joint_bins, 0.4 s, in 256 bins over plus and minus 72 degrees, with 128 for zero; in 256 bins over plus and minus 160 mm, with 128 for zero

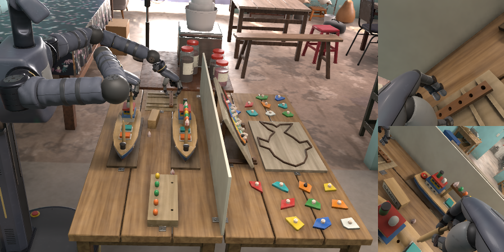R joints 97 15 -87 119 60 -94 93, 435 50 211, 2 0 -100, 98 18 2, 1, tips 16 36 124, 16 58 125, 7 45 63, -10 42 56, -22 42 51. L joints 89 61 -108 72 89 -35 10, 643 447 51, 0 0 -100, -100 8 0, 38, tips 15 -20 124, 23 -73 126, 6 -73 126, -10 -40 66, -21 -39 59. Torso joints 653. Camera 467 -1463 914, 13 87 -48, 99 -11 6

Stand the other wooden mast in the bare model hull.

123 120 123 126 120 128 135 0 128 128 128 128 128 128 128 128 128 128 128 128 128 128 128 128 128 128 128 128 128 128 102 128 128 128 128 128 128 128 128 128 128 128 128 128 128 128 128
